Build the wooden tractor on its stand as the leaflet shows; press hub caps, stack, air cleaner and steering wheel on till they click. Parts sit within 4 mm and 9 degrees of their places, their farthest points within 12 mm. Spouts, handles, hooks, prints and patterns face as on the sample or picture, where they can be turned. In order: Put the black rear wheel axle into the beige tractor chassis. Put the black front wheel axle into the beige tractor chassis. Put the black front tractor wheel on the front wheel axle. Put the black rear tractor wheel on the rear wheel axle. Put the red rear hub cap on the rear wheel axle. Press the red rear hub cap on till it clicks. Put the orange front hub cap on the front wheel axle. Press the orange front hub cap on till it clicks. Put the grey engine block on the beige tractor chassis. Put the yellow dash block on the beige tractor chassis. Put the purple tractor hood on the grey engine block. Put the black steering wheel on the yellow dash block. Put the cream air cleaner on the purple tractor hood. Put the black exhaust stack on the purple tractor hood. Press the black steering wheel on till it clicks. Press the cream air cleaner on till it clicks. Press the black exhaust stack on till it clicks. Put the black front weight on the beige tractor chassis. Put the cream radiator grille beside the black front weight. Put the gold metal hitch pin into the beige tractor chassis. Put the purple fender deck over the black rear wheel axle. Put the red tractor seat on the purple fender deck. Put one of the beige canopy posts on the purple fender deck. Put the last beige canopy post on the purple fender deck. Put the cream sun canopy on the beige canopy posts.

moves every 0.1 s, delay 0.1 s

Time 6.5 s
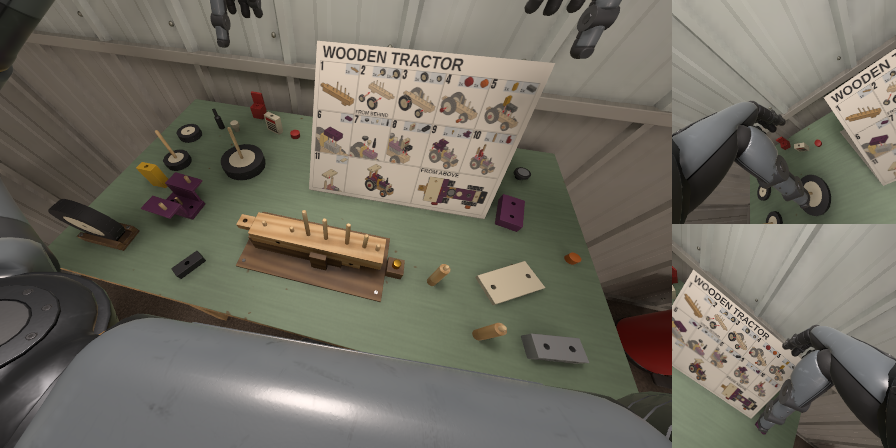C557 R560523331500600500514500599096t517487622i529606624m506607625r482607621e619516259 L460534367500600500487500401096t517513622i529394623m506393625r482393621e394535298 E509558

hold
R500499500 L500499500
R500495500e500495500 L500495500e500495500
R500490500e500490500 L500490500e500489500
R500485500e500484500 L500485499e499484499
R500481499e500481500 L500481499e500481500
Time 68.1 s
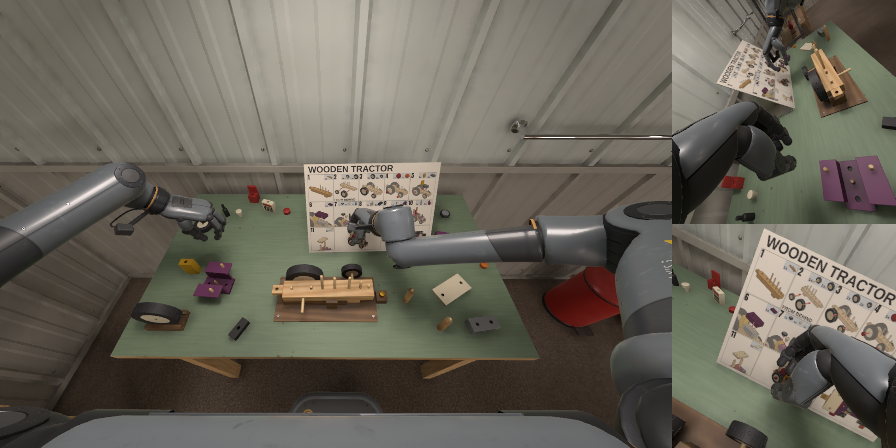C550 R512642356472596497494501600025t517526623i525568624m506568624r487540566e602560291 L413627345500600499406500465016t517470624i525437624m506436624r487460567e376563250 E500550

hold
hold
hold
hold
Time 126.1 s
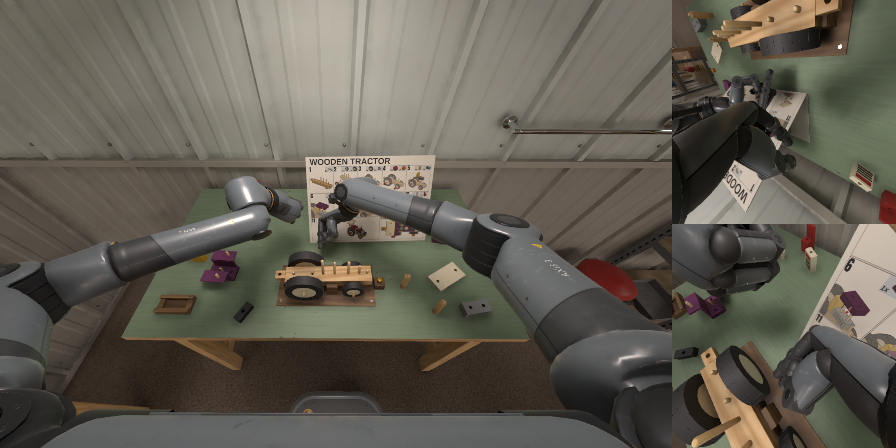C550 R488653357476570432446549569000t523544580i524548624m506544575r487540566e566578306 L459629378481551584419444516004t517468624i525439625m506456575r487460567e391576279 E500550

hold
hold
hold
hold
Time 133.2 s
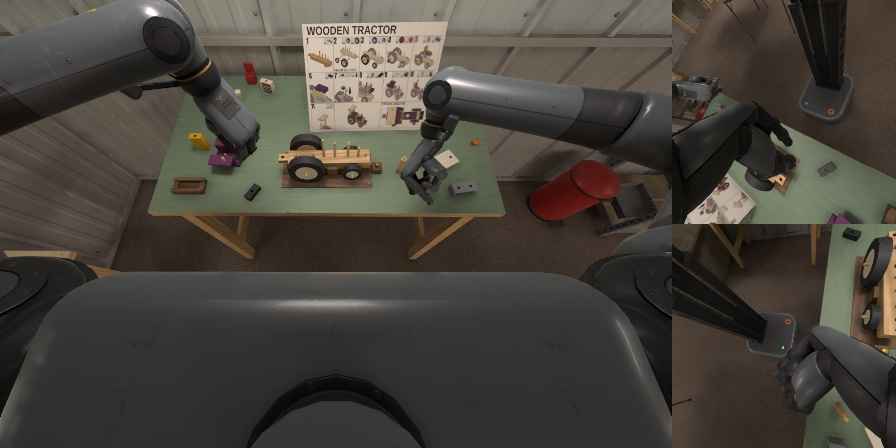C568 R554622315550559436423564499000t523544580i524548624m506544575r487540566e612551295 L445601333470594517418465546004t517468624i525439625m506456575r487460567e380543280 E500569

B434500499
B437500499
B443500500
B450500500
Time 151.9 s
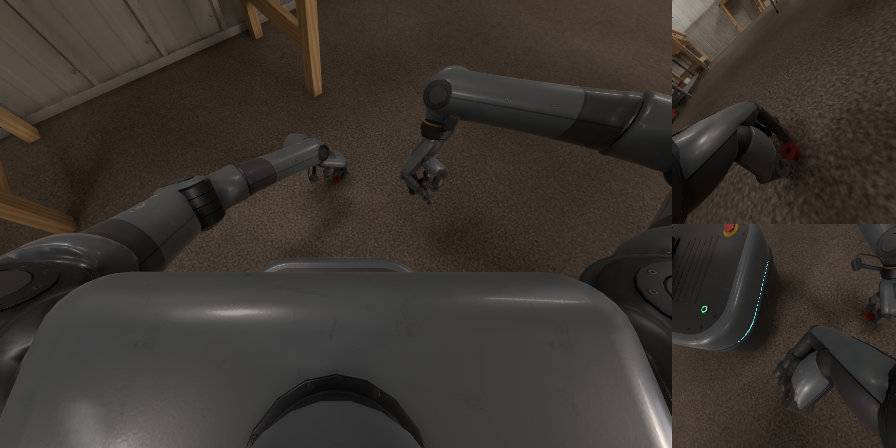C568 R554621315550559436423564499000t523544580i524548624m506544575r487540566e612551291 L499685369503600498409501458010t516474623i525438625m506456567r487459559e435594296 E500569

L500499500m500499498r500499499
L500495500
L500488499
L499480498499500500500
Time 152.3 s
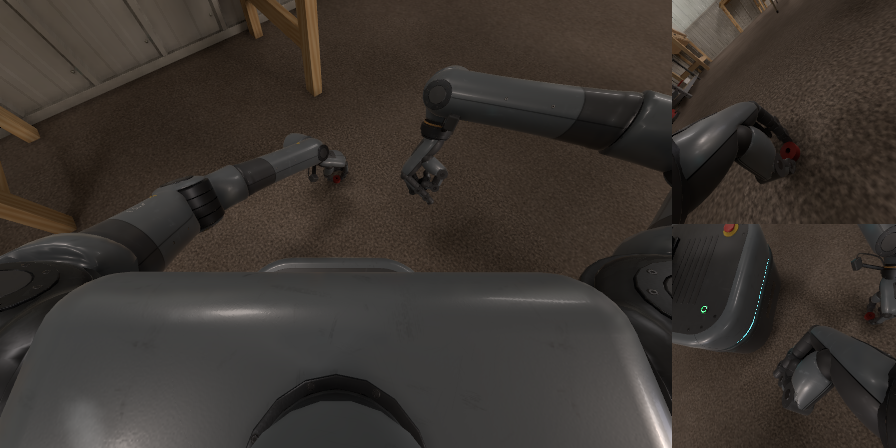C568 R554621315550559436423564499000t523544580i524548624m506544575r487540566e612551291 L499684369503600498409502458010t515473623i525438625m506455564r487458557e434593296 E500569

L495473495496499499500e476491501
L492468491493498498500
L488464487490497497500
L485460484487497496500
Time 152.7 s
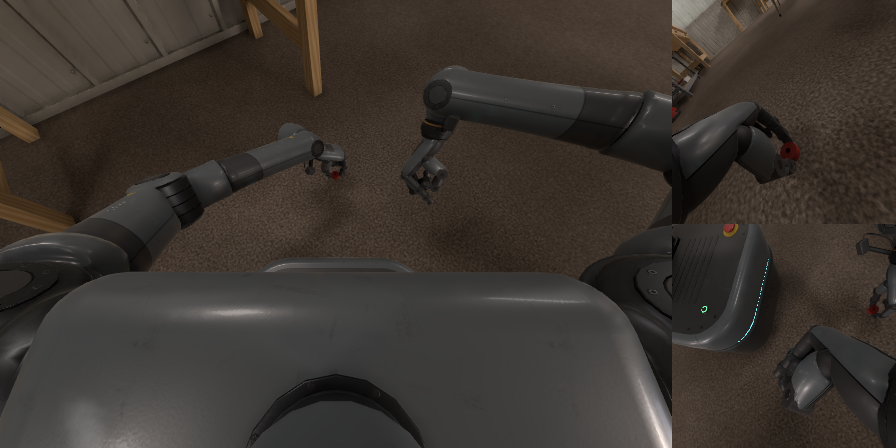C568 R554621315550559436423564499000t523544580i524548624m506544575r487540566e612551291 L496671366505600491410500456010t515473623i525438625m506455564r487458557e421589295 E500569

L483459482486497496500t505481495i498518493r500499500
L483459482486496496500
L484459482486496496500
L484459482486496495500
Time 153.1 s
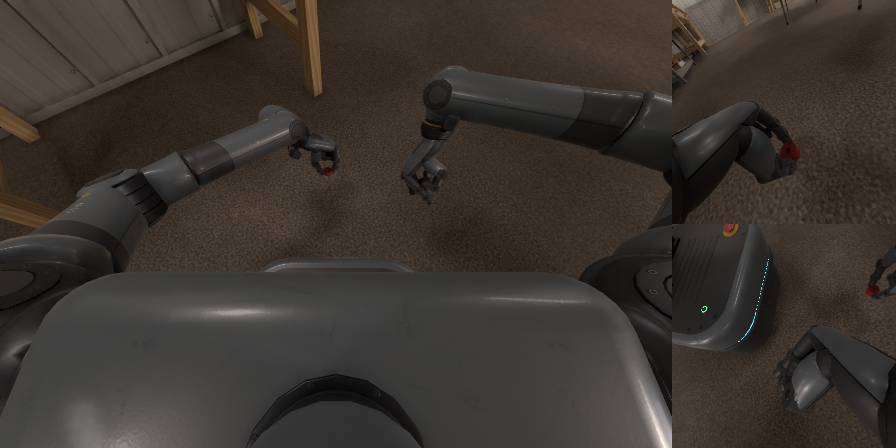C568 R554621315550559436423564499000t523544580i524548624m506544575r487540566e612551291 L490654358512596473413497451010t515473623i525438625m506455564r486457557e409584292 E500569

L483459481486496495500e475484493
L483459482486497495500e476483492
L484459482486497494500e479485491
L484459481486496494500e480486489
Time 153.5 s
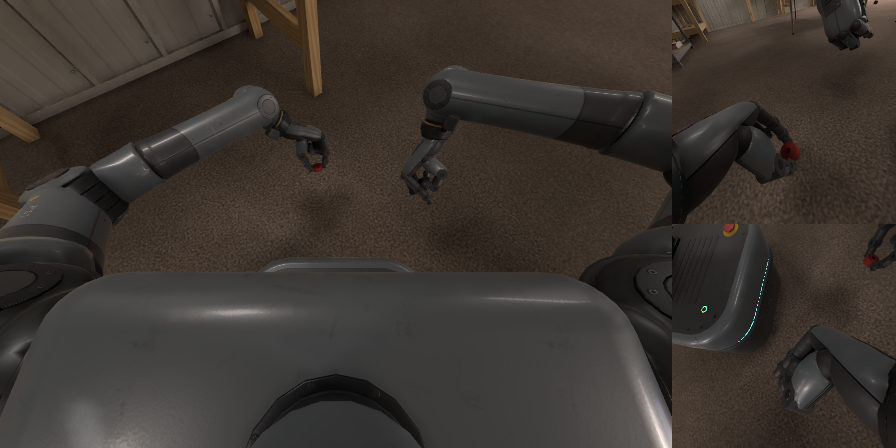C568 R554621315550559436423564499000t523544580i524548624m506544575r487540566e612551291 L484638351519589459415494447010t516473623i525438625m506455564r486457557e400579289 E500569

L483459481486496494500e480486488
L483460482487496494500e481485488
L485465484488497494500
L488470487490498495500
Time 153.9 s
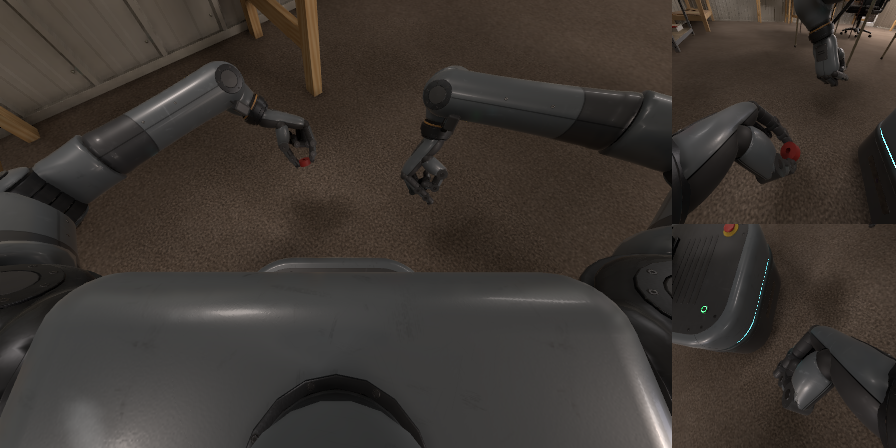C568 R554621315550559436423564499000t523544580i524548624m506544575r487540566e612551291 L477620342530578445418491443010t516473623i525438625m506455564r486457557e391572283 E500569

L492479491492498496500
L495487494495499497500
L497494497
L499498499499500500500
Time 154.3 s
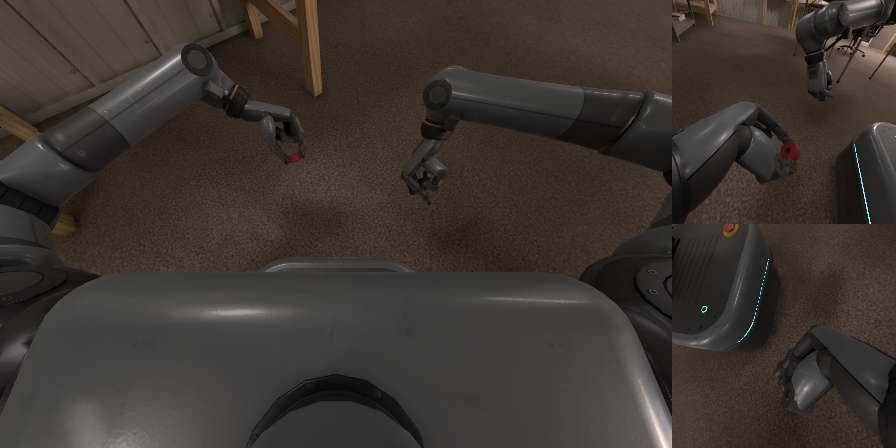C568 R554621315550559436423564499000t523544580i524548624m506544575r487540566e612551291 L474610337536569437419490442010t516473623i525438625m506455564r486457557e387569280 E500569

hold
hold
Lt506481494
hold
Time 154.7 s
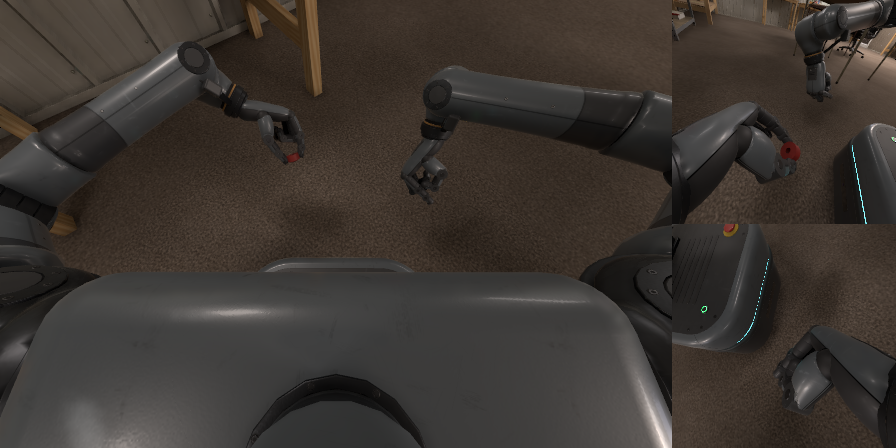C568 R554621315550559436423564499000t523544580i524548624m506544575r487540566e612551291 L474610337536569437419489442010t516473623i525438625m506455564r486457557e387569280 E500569

hold
R500499500 L500499500t504482495
R500497500e500496500 L500496500e500497500
R500493500e500492500 L500493500e500493500
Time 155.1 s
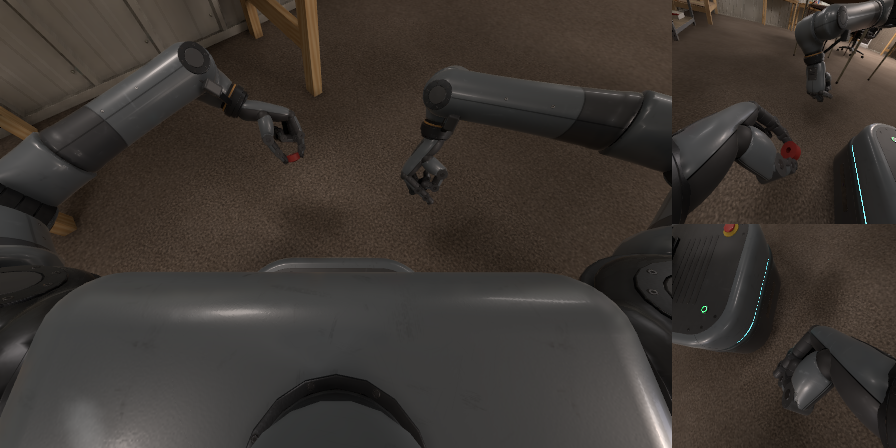C568 R554621315550559436423564499000t523544580i524548624m506544575r487540566e612550291 L474610337536569437419489442011t517474623i525438625m506455564r486457557e387569280 E500569

R500489500e500489500 L500490500e500489500
R500487500e500486500 L500487500e500486500
R500483500e500483500 L500483500e500483500
R500480500e500480500 L500480500e500481500
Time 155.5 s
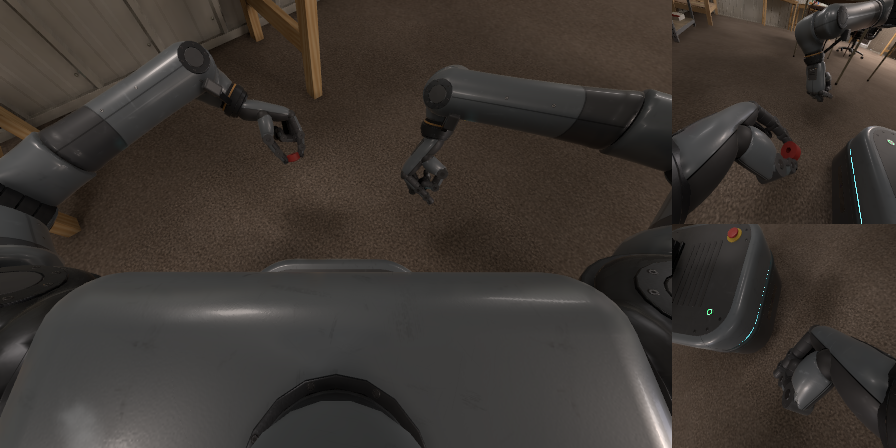C568 R554621315550559436423564499000t523544580i524548624m506544575r487540566e612550291 L474610337536569437419489442011t517474623i525438625m506455564r486457557e387568280 E500569

R500477500e501478499 L500477500e500479500
R500474500e501477499 L500474500e500477500
R500474500e501476499 L500474500e500476500
R500476500e500477500 L500476500e500476500
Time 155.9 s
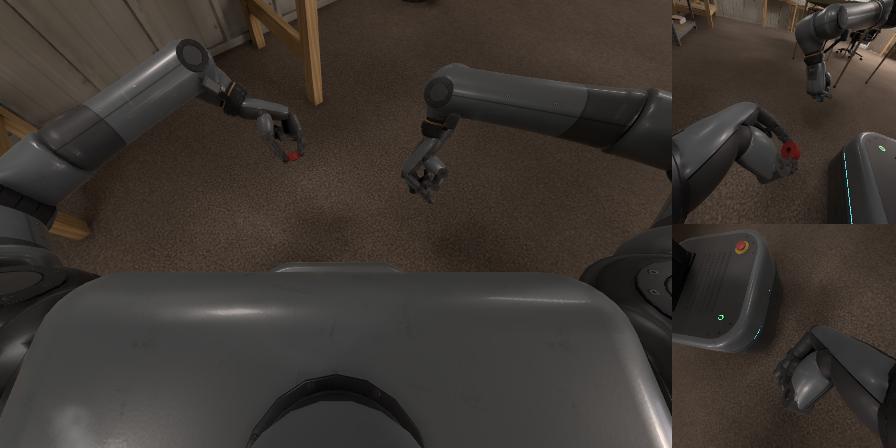C568 R554620315550559436423564499000t523544580i524548624m506544575r487540566e612550291 L474609337536569437419489442011t517474623i525438625m506455564r486457557e387569280 E500569

R500478500e500477500 L500477500e500477500
R500477500e500477500 L500477500e500477500
R500477500e500477500 L500477500e500477500
R500478500e500477500 L500478500e500478500
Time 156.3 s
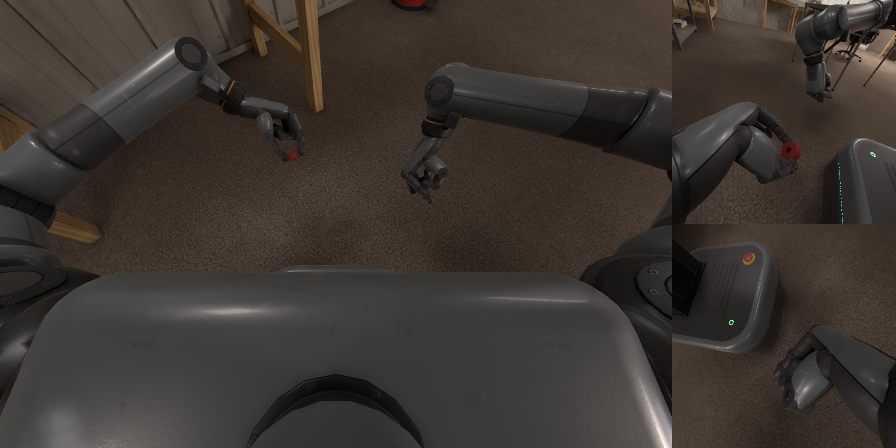C568 R554620315550559436423564499000t523544580i524548624m506544575r487540566e612549291 L474608337536569437419489442011t517474623i525438625m506455564r486457557e387567280 E500569

R500478500e500478500 L500478500t502482495e500478500
R500477500e500478500 L500478500e500478500
R500479499e500478500 L500479500e500478500
R500479500e500478500 L500478500e500478500
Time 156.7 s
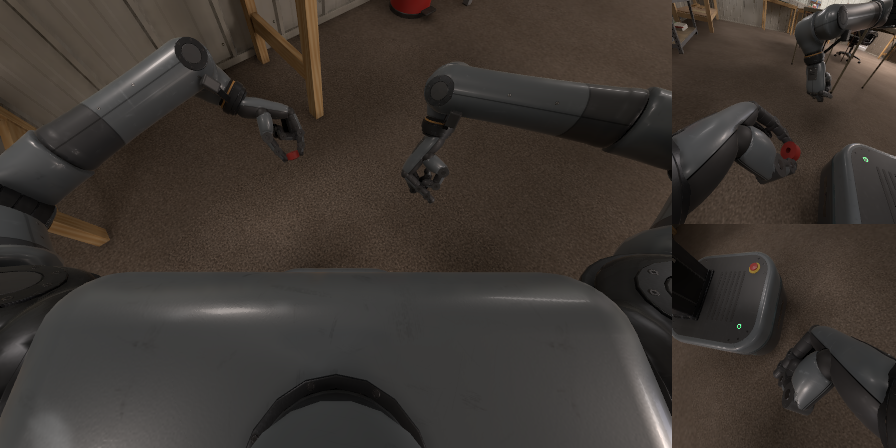C568 R554620315550559436423564499000t523544580i524548624m506544575r487540566e612549291 L474608337536569437419489442010t516473623i525438625m506455564r486457557e387568280 E500569

R500477500e500478500 L500477500e500478500
R500478500e500478500 L500478500e500478500
R500478500e500478500 L500478500e500478500
R500479500e500478500 L500479500t505481495e500478500
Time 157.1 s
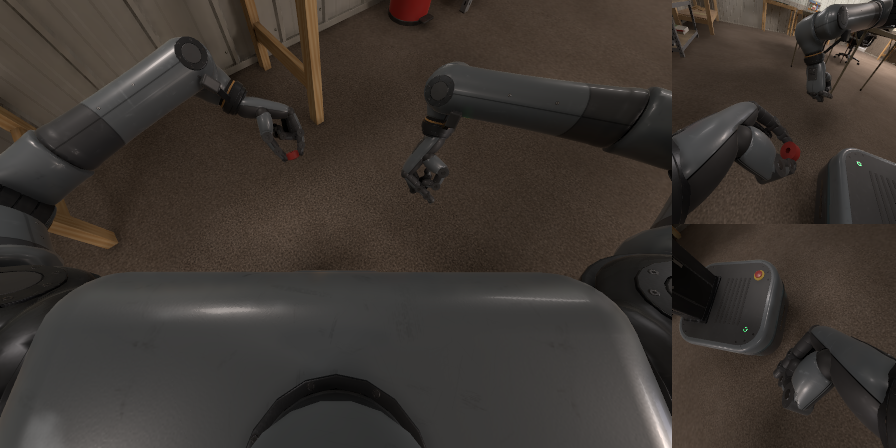C568 R554620315550559436423564499000t523544580i524548624m506544575r487540566e612550291 L474608337536569437419489442010t516473623i525438625m506455564r486457557e387569280 E500569

R500478500e500478500 L500478500e500478500
R500478500e500479500 L500479500e500479500
R500479500e500479500 L500479500e500479500
R500479500e500479500 L500479500e500479500
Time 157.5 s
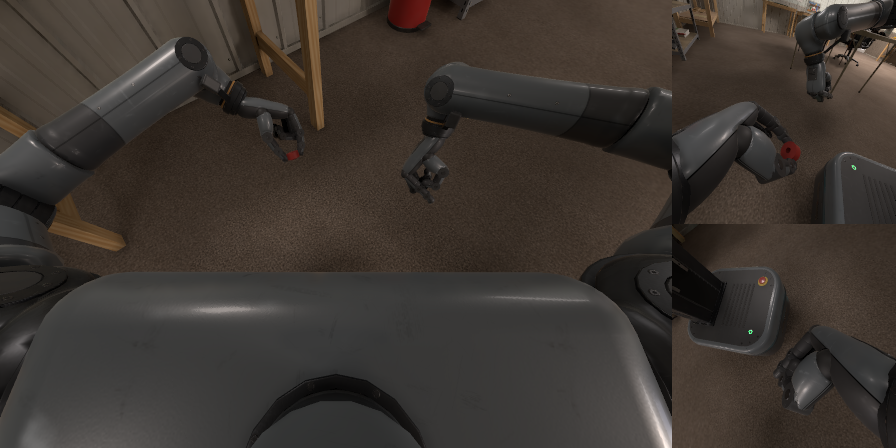C568 R554620315550559436423564499000t523544580i524548624m506544575r487540566e612549291 L474608337536569437419489442010t516473623i525438625m506455564r486457557e387568280 E500569

R500478500e500478500 L500477500e500478500
R500477500e500478500 L500477500e500478500
R500479500e500479500 L500479499e500479500
R500480500e500479500 L500480500e500479500
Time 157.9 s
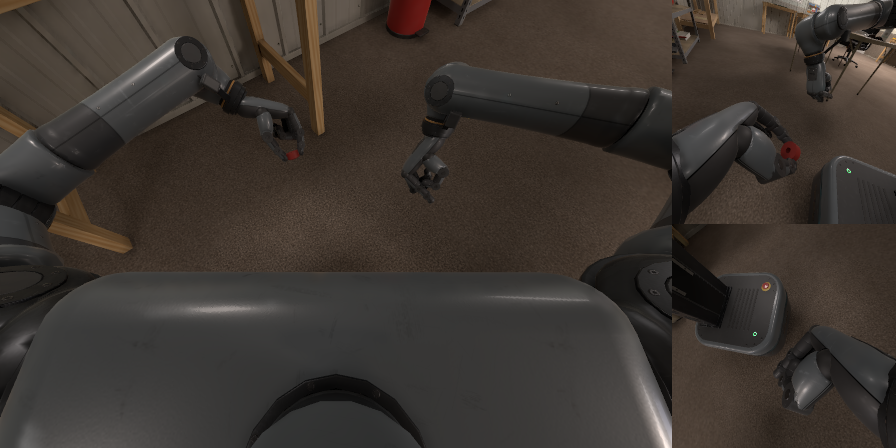C568 R554620315550559436423564499000t523544580i524548624m506544575r487540566e612549291 L474608337536569437419489442010t516474623i525438625m506455564r486457557e387568280 E500569

R500479500e500479500 L500479500e500479500
R500479500e500479500 L500479500e500479500
R500478499e500479499 L500479499e500479500
R500478500e500478500 L500478500e500478500
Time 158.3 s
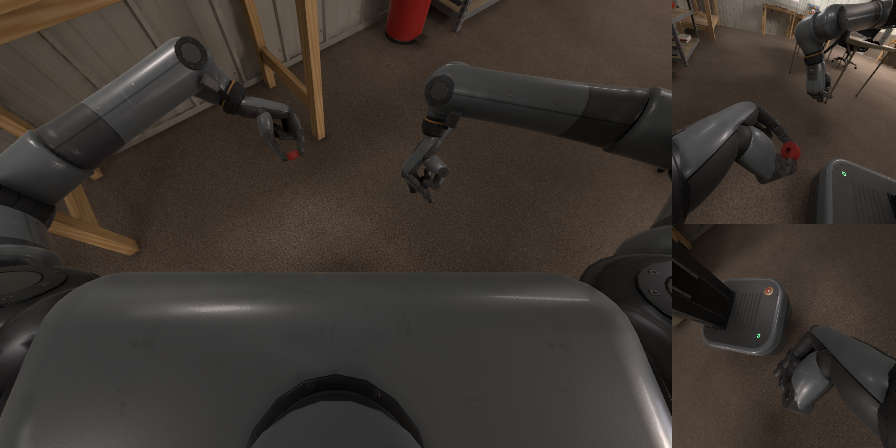C568 R554620315550559436423564499000t523544580i524548624m506544575r487540566e612550291 L474608337536569437419489442010t516474623i525438625m506455564r486457557e387569280 E500569

R500479500e500478500 L500478500e500478500
R500479500e500479500 L500479500e500479500
R500479500e500479500 L500479500e500479500
R500478500e500479500 L500478500e500479500
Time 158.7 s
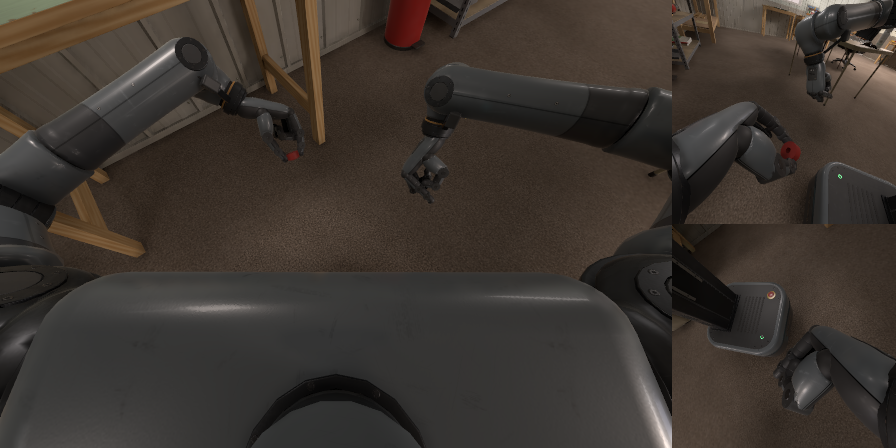C568 R554620315550559436423564499000t523544580i524548624m506544575r487540566e612549291 L474608337536569437419489442010t516474623i525438625m506455564r486457557e387567280 E500569

R500479500e500479500 L500479500e500479500
R500481500e500480500 L500482500e500480500
R500485500e499482500 L500485500e501482500
R500489500e499486500 L500488500e501486500
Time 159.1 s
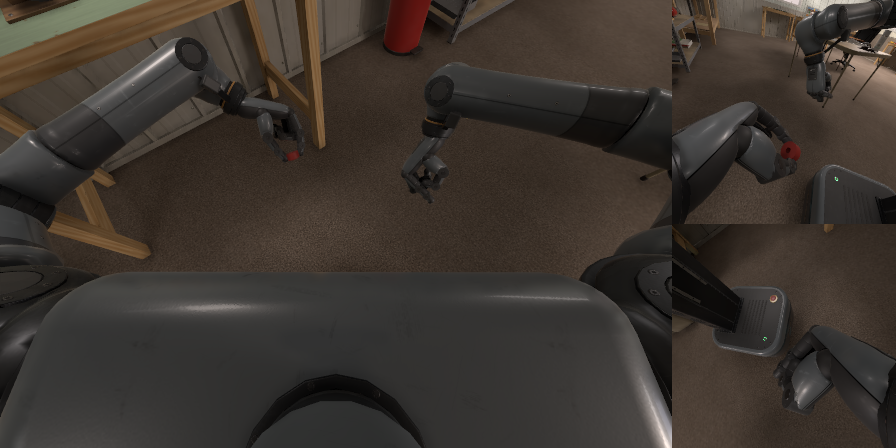C568 R554620315550559436423564499000t523544580i524548624m506544575r487540566e612549291 L474609337536569437419489442010t516474623i525438625m506455564r486457557e387568280 E500569

R500493499e500491500 L500492500e500491499
R500496499 L500496500e500496500
hold
hold
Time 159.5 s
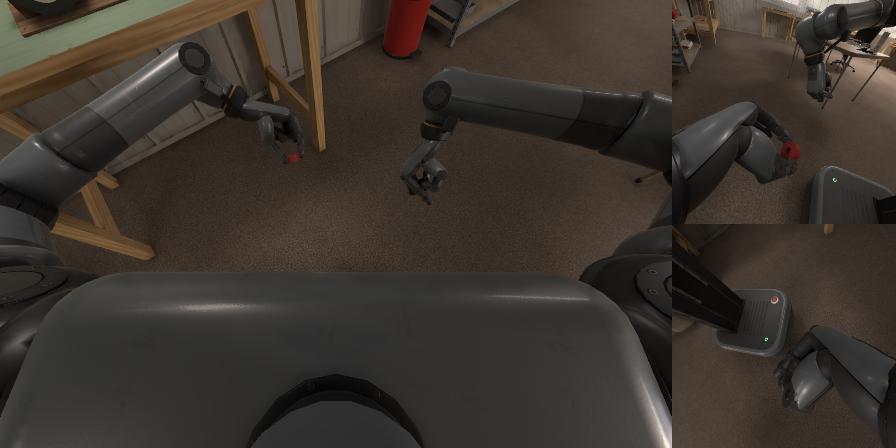C568 R554622315550559436423564499000t523544580i524548624m506544575r487540566e612551291 L474610337536569437419489442010t516474623i525438625m506455564r486457557e387569280 E500569

hold
R500497500 L500497500
R500494500e500495500 L500494500e500494500
R500491500e500491500 L500490500e500490500
R500488500e500487500 L500487500e500487500
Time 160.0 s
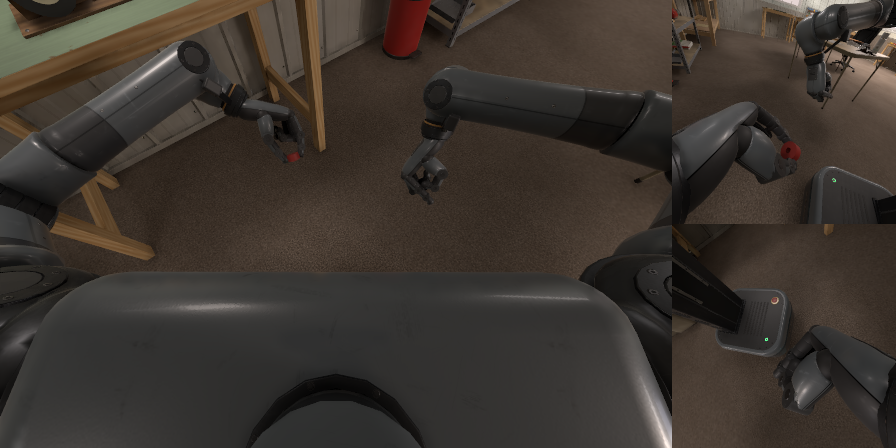C568 R554621315550559436423564499000t523544580i524548624m506544575r487540566e612552291 L474610337536569437419489442010t516474623i525438625m506455564r486457557e387570280 E500569

R500485500e500484500 L500485499e500485500
R500481500e500481500 L500481500e500481500
R500478500e500479500 L500478500e500479500
R500475500e500477500 L500475500e500478500
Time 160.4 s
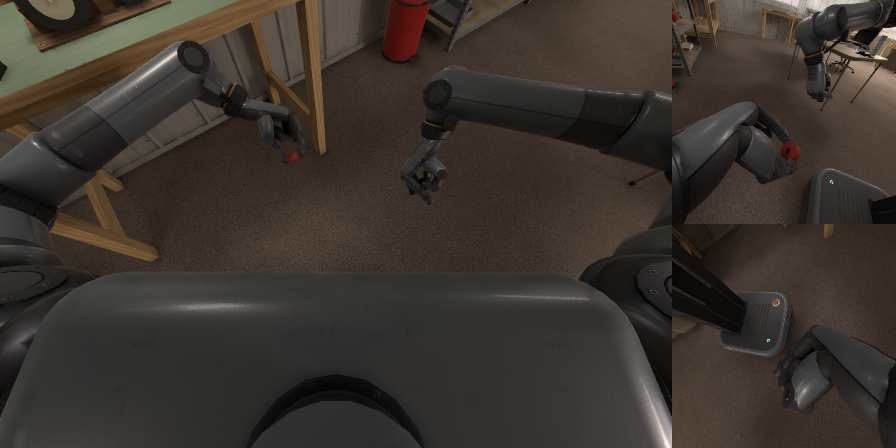C568 R554621315550559436423564499000t523544580i524548624m506544575r487540566e612551291 L474610337536569437419489442010t516474623i525438625m506455564r486457557e387569280 E500569

R500472500e501475499 L500473500e499476500
R500474500e501477499 L500475500e499476500
R500478500e500479500 L501478499e500478500
R500478500e500478500 L500478499e500478500
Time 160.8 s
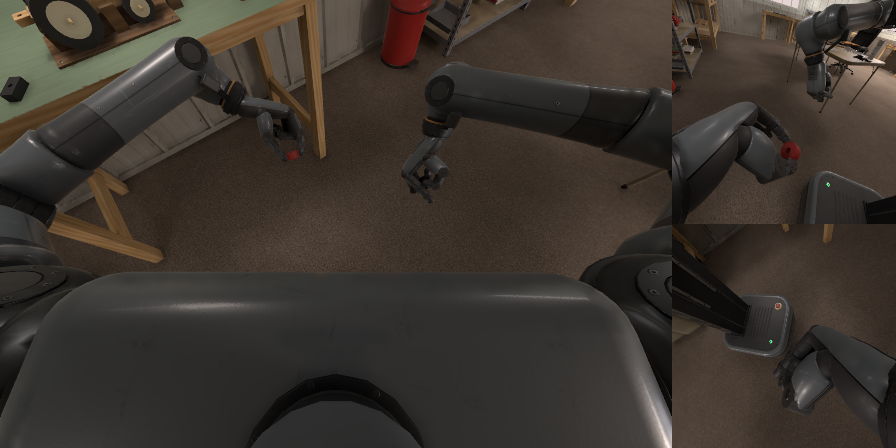C568 R554620315550559436423564499000t523544580i524548624m506544575r487540566e613551291 L474608337536569437419489442010t516474623i525438625m506455564r486457557e387570280 E500569

R500478500e500478500 L500478500e500478500
R500478500e500478500 L500478500e500478500
R500479500e500478500 L500478500e500479500
R500480500e500479500 L500480500e500480500
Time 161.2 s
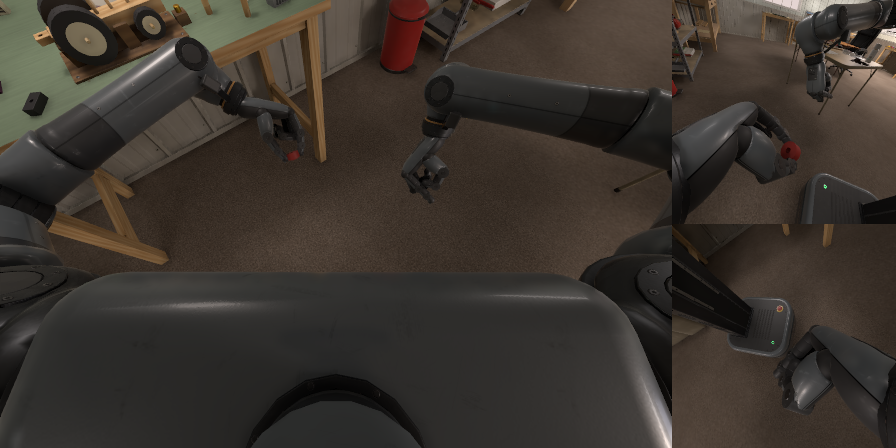C568 R554620315550559436423564499000t523544580i524548624m506544575r487540566e612550291 L474608337536569437419489442010t516474623i525438625m506455564r486457557e387569280 E500569

R500478500e500479500 L500479500e500479500
R500479500e500479500 L500479500e500479500
R500478499e500479500 L500478500e500479500
R500479500e500479500 L500479500e500479500
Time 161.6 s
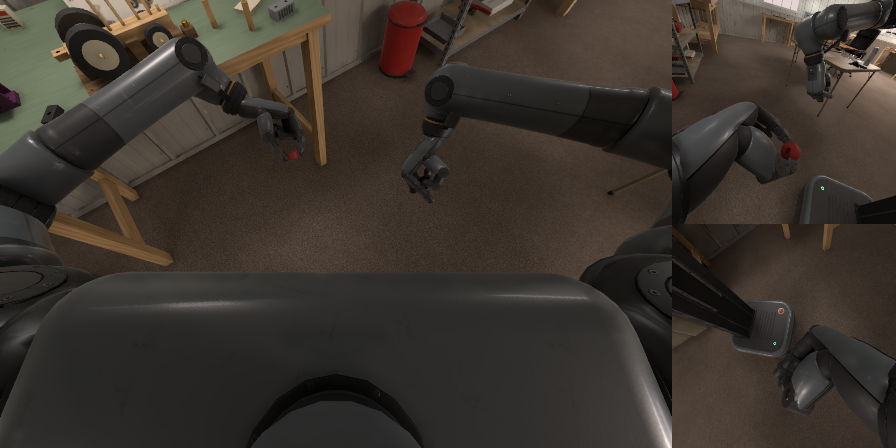C568 R554620315550559436423564499000t523544580i524548624m506544575r487540566e612550291 L474608337536569437419489442010t516474623i525438625m506455564r486457557e387569280 E500569

R500480500e500479500 L500479500e500479500
R500480500e500479500 L500480500e500479500
R500478500e500479500 L500479500e500479500
R500478500e500479500 L500478500e500479500
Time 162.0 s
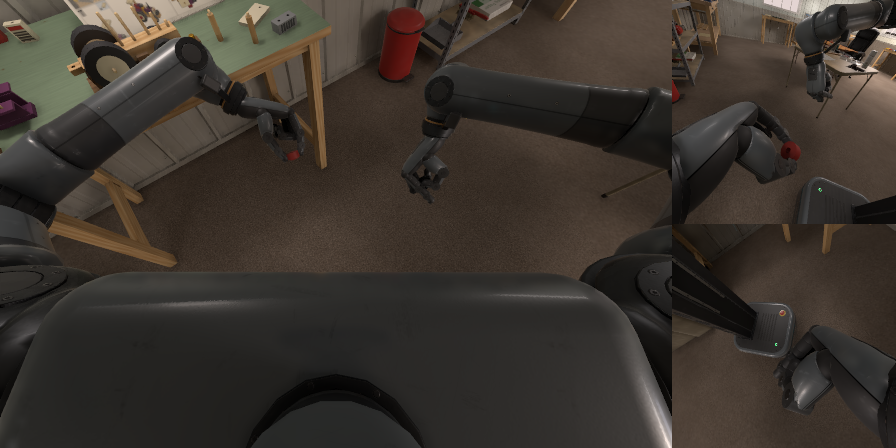C568 R554620315550559436423564499000t523544580i524548624m506544575r487540566e612550291 L474608337536569437419489442010t516474623i525438625m506455564r486457557e387569280 E500569

R500480499e500479500 L500479499e500479500
R500479499e500479500 L500479499e500479500
R500478500e500479500 L500479500e500479500
R500479500e500480500 L500479500e500479500
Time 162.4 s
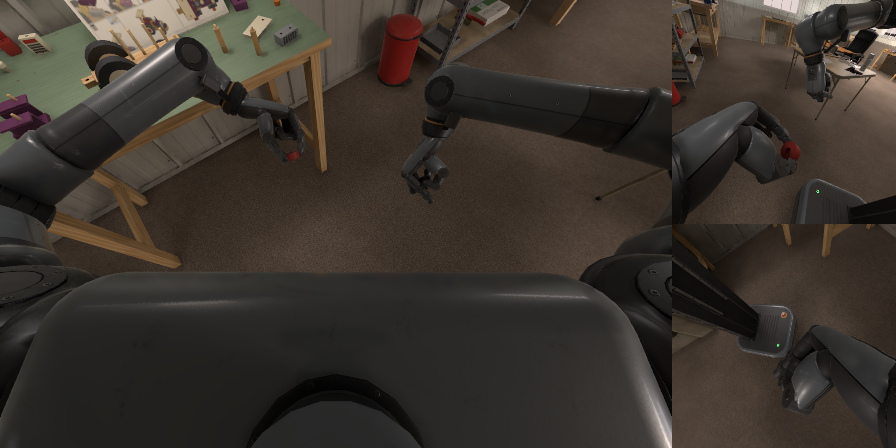C568 R554620315550559436423564499000t523544580i524548624m506544575r487540566e612551291 L474608337536569437419489442010t516474623i525438625m506455564r486457557e387570280 E500569

R500480500e500479500 L500479500e500479500
R500479500e500478500 L500478500e500479500
R500478500e500478500 L500478500e500479500
R500479500e500480500 L500480500e500479500
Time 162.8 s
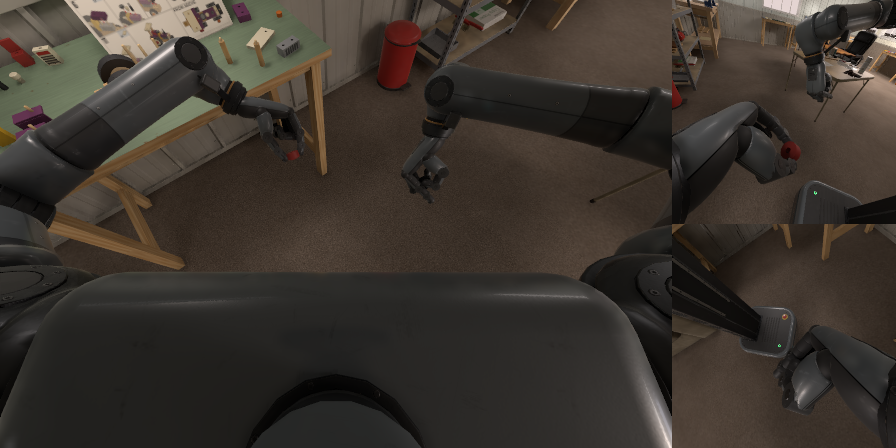C568 R554620315550559436423564499000t523544580i524548624m506544575r487540566e612551291 L474608337536569437419489442010t516474623i525438625m506455564r486457557e387570280 E500569

R500478500e500479500 L500479500e500479500
R500479500e500479500 L500479500e500479500
R500479500e500479500 L500479500e500479500
R500479500e500479500 L500479500e500479500
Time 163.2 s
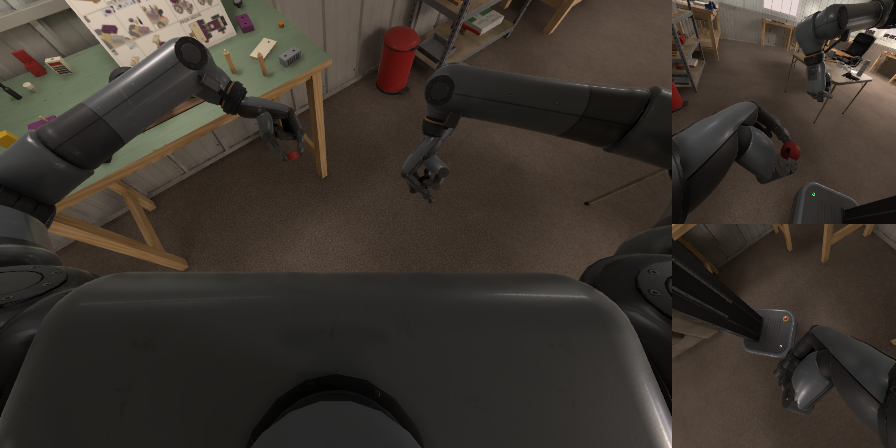C568 R554620315550559436423564499000t523544580i524548624m506544575r487540566e612551291 L474608337536569437419489442010t516474623i525438625m506455564r486457557e387570280 E500569

R500479500e500479500 L500479500e500479500
R500480500e500479500 L500479499e500479500
R500480500e500479500 L500479499e500479500
R500479500e500479500 L500479500e500479500
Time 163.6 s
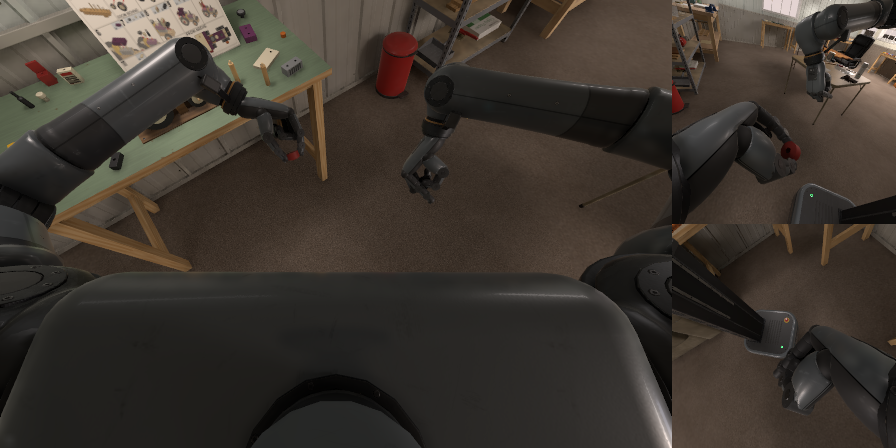C568 R554620315550559436423564499000t523544580i524548624m506544575r487540566e612550291 L474608337536569437419489442010t516474623i525438625m506455564r486457557e387569280 E500569

R500480500e500480500 L500481500e500480500
R500483499e500482500 L500484500e501482500
R500487499e499484500 L500487500e501484500
R500491500e500489500 L500490500e501488500
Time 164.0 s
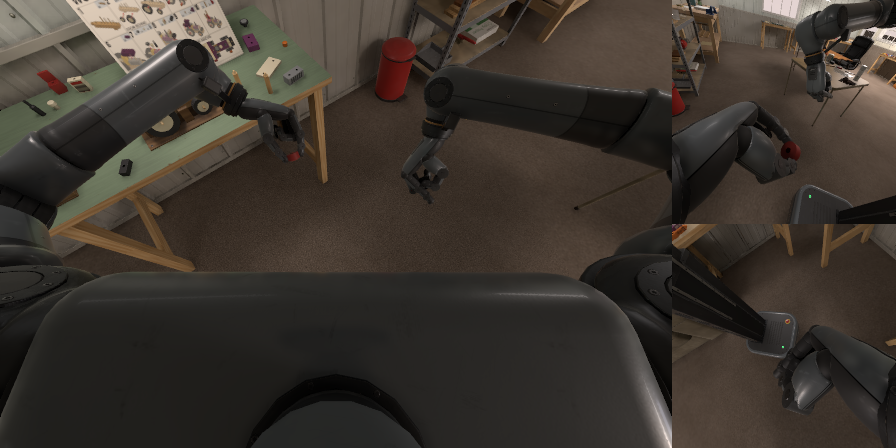C568 R554621315550559436423564499000t523544580i524548624m506544575r487540566e612551291 L474609337536569437419489442010t516474623i525438625m506455564r486457557e387570280 E500569

R500495500e500494500 L500494500e500494500
hold
hold
hold
hold
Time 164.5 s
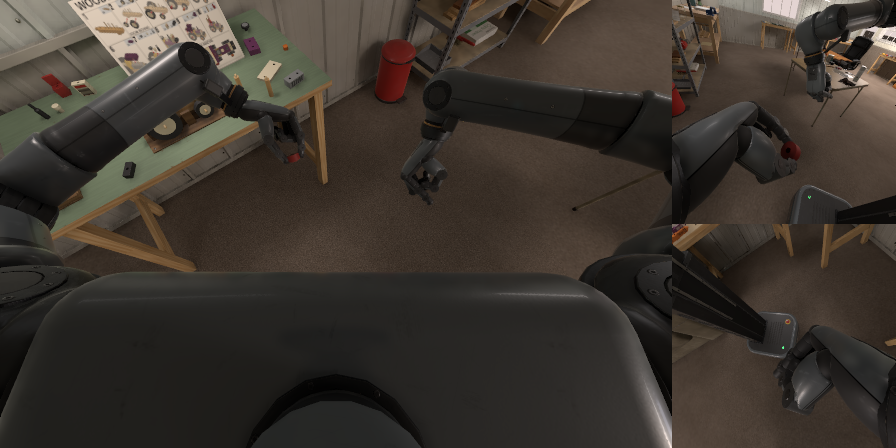C568 R554622315550559436423564499000t523544580i524548624m506544575r487540566e612551291 L474610337536569437419489442010t516474623i525438625m506455564r486457557e387569280 E500569

B501500501
R500499500 B504500507
B511500519
B518501534
L498501503 B525501547
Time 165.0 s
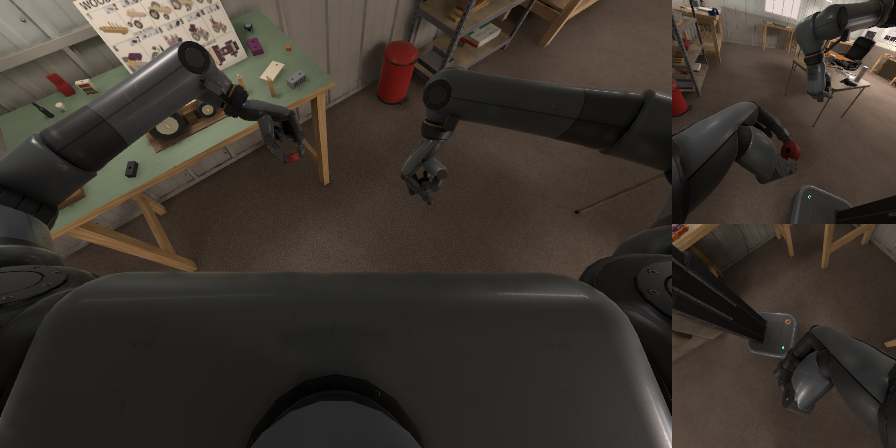C568 R554621316550559436423564499000t523544580i524548624m506544575r487540566e612551292 L474610337536569437419489442010t516474623i525438625m506455564r486457557e387569281 E500569

B531502557
R497500502 B537502563
L498500500 B540503570
B542503574
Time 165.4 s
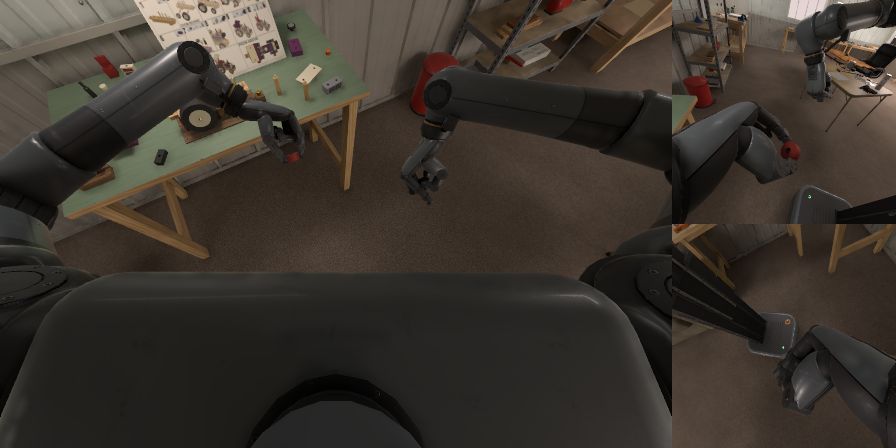C568 R554621315550559436423564499000t523544580i524548624m506544575r487540566e612551291 L473610337536569437419489442010t516474623i525438625m506455564r486457557e387569280 E500569

B544503577
B544503575
B542503574
B540503570
